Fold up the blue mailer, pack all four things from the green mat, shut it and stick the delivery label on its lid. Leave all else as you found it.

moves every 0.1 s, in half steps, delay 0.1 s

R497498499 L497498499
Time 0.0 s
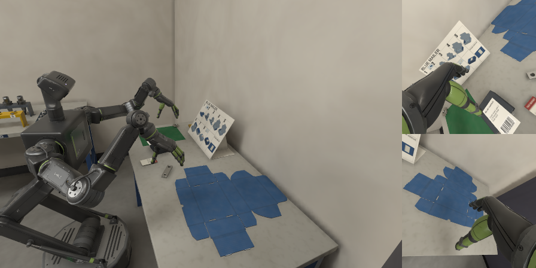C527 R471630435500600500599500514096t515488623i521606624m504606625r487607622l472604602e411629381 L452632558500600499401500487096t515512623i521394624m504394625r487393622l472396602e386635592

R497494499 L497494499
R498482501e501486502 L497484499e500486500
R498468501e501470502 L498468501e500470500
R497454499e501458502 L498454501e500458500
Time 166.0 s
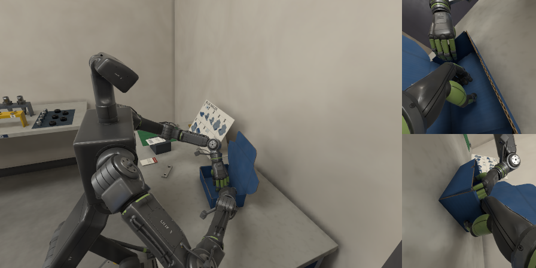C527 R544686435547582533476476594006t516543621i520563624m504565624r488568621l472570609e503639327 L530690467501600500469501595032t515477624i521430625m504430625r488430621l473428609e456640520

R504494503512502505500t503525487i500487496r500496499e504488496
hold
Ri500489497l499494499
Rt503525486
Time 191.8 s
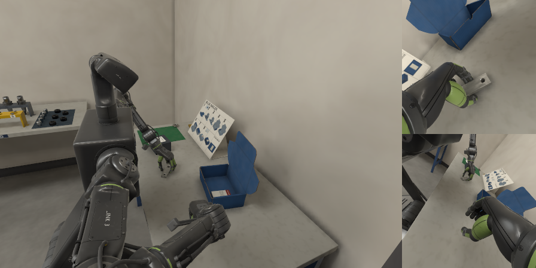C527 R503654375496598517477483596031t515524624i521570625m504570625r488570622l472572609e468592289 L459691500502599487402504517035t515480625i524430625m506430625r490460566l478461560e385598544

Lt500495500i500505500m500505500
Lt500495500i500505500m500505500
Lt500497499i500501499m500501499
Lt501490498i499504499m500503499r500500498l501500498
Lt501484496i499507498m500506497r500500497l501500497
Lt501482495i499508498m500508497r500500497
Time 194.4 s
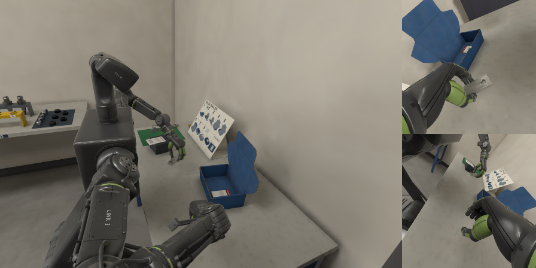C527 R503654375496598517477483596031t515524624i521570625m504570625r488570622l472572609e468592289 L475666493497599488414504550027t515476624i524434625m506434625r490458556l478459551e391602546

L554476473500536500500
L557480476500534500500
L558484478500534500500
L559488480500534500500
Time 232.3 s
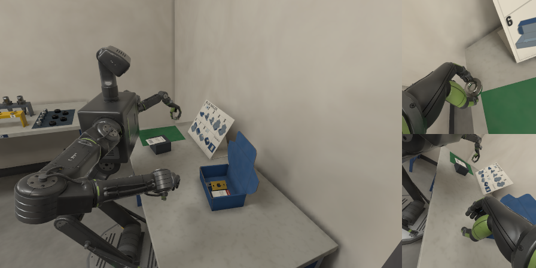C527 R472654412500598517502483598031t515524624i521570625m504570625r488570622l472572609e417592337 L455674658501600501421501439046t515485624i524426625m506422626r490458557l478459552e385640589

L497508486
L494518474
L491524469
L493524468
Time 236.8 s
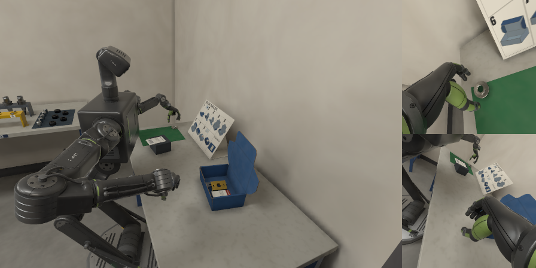C527 R472654412500598517502483598031t515524624i521570625m504570625r488570622l472572609e417592337 L452676648501600501420501439070t515506624i519399625m505443607r490460566l479461560e378644584

hold
hold
Lm500501496
Lm500500498
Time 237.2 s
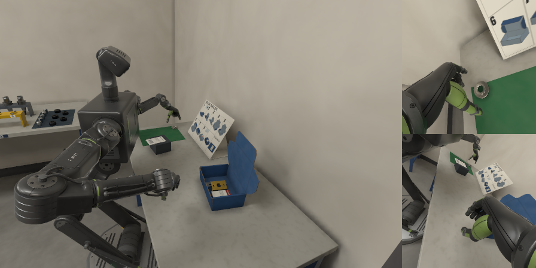C527 R472654412500598517502483598031t515524624i521570625m504570625r488570622l472572609e417592337 L452676648501600501420501439071t515512623i515394624m506457575r490460566l479461560e378644584

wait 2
Lt500487502i499507502
Lt501483499i500512502
Lt500483495i500512501
Lt500487489i500512496
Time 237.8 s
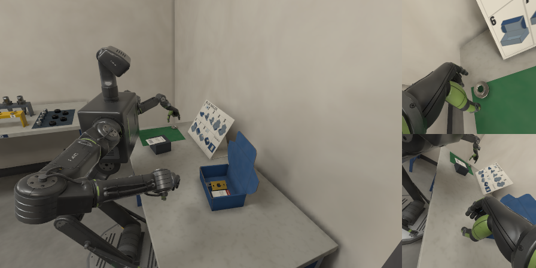C527 R472654412500598517502483598031t515524624i521570625m504570625r488570622l472572609e417592337 L452676648501600501420501439049t515495622i515406626m506456574r490460566l479461560e378644584

Lt501489485i500511490
Lt500495491i501513483
Lt500498496i501507490
Lt500492497i500504502m500500498r500500499l500500499
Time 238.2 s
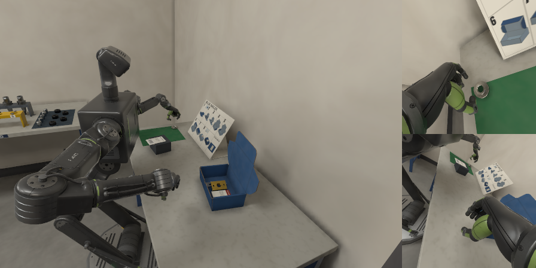C527 R472654412500598517502483598031t515524624i521570625m504570625r488570622l472572609e417592337 L452676648501600501420501439032t516486609i516422611m506456574r490460566l479461560e378644584

Lt500498497i499500498m500501500r500500501l500499500
Lt500496500i500505497m500500499r500500499l500500499
Lt500491499i502513491m500500497r500500498l500500498
Lt500499500i500499501m500499500r499500500l500501500
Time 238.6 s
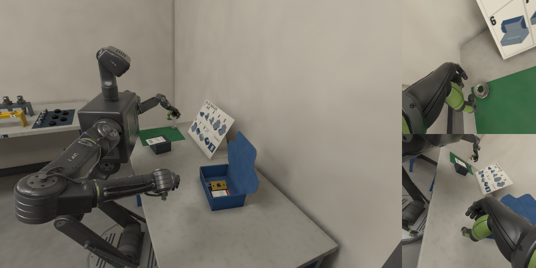C527 R472654412500598517502483598031t515524624i521570625m504570625r488570622l472572609e417592337 L452676648501600501420501439023t516480608i516427609m506456573r490460565l479461558e378644584

Lt500504499i499495499m500500502r500500501l500500501
hold
Li500497498
hold
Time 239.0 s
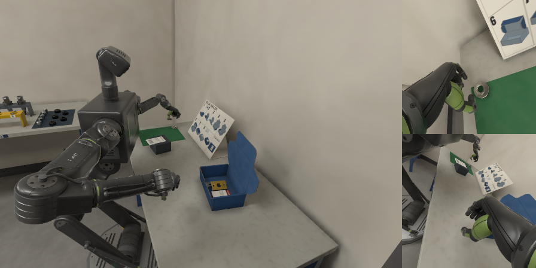C527 R472654412500598517502483598031t515524624i521570625m504570625r488570622l472572609e417592337 L452676648501600501420501439029t516484607i516422608m506456575r490460566l479461559e378644584

hold
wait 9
L504526498500498500500
L506556499
L505568497
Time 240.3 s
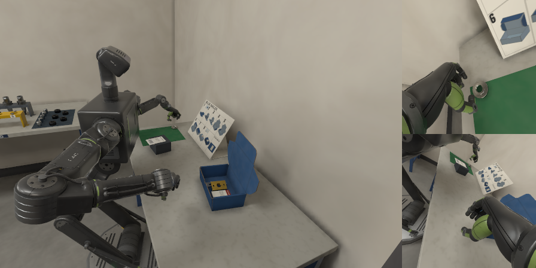C527 R472654412500598517502483598031t515524624i521570625m504570625r488570622l472572609e417592337 L453684648501600500421501439029t516484607i516422608m506456575r490460566l479461559e379646583

L504564498
L502550499
L500532500502500499500
L499514498
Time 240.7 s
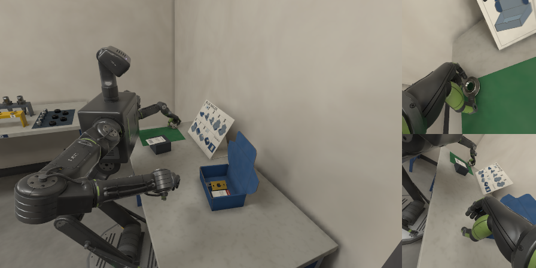C527 R472654412500598517502483598031t515524624i521570625m504570625r488570622l472572609e417592337 L453693648501600501421502439029t516484607i516422608m506456575r490460566l479461559e380650580

hold
hold
hold
L502502499
L500506500
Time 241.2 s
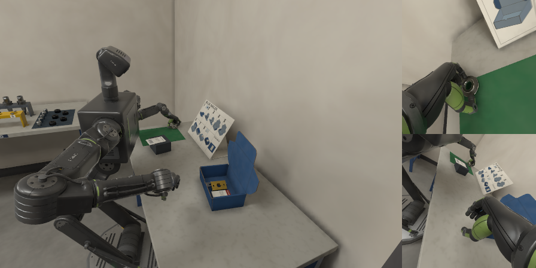C527 R472654412500598517502483598031t515524624i521570625m504570625r488570622l472572609e417592337 L453694648502600501421502439029t516484607i516422607m506456575r490460566l479461559e380650580

hold
hold
L500502500t501495500i501504501
L500500500
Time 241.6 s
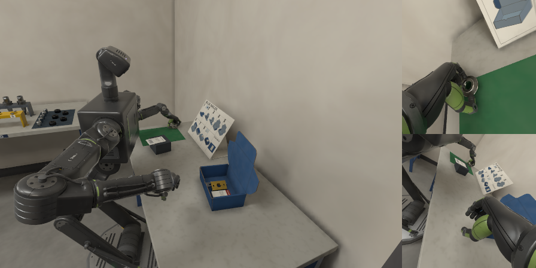C527 R472654412500598517502483598031t515524624i521570625m504570625r488570622l472572609e417592337 L453694648502600502421503439029t516484607i516422607m506456575r490460566l479461559e380650580

Lt501497500i501505501
L502500499t500499499i499500500
Lt500496498i500503499m500500498r500500499l500500499
Lt500493498i500506498m500500497r500500497l501500497
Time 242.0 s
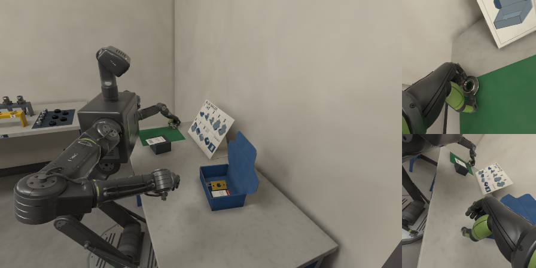C527 R472654412500598517502483598031t515524624i521570625m504570625r488570622l472572609e417592337 L453694648502600501421502439027t516482607i516425607m506456575r490460566l479461559e380650580

Lt500491498i501508498m500500497
Lm500500497r500500497l501499497
Lm500500497r500500497l501500498
Lm500500497l500500498
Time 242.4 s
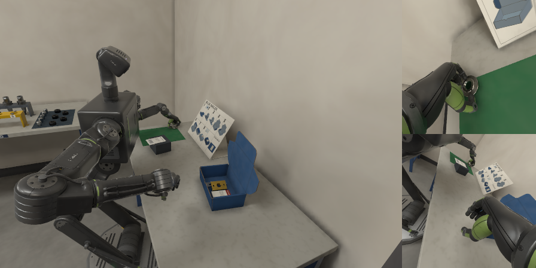C527 R472654412500598517502483598031t515524624i521570625m504570625r488570622l472572609e417592337 L453694648502600501421502439026t516482607i516425607m506456571r491460562l479460556e380650580

Lm500500497r500500497l500500498
hold
Lm500500497r500499497l500499498
hold
Lm500500497l500499498
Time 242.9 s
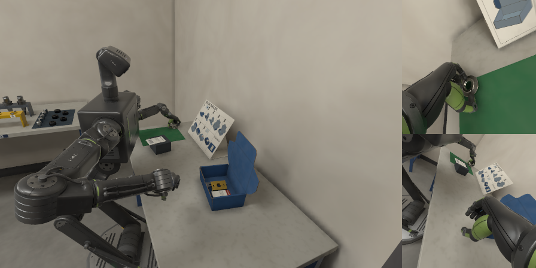C527 R472654412500598517502483598031t515524624i521570625m504570625r488570622l472572609e417592337 L453694648502600501421502439026t516482607i516425607m506456565r491459558l479460552e380650580

Lr499499499
hold
Lm500499498r499499499l500499499
hold
hold
Lr500498499
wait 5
Lt500495499i500504499
Lt501500500i500501500
Lt499502500i500498500
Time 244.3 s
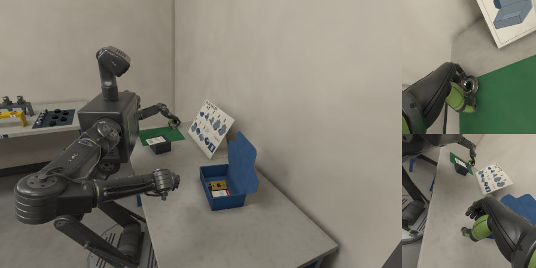C527 R472654412500598517502483598031t515524624i521570625m504570625r488570622l472572609e417592337 L453694648502600501421502439027t516482607i516425607m506455562r490457556l478458551e380650580

hold
Lt500502500
hold
L500496500
L500490500
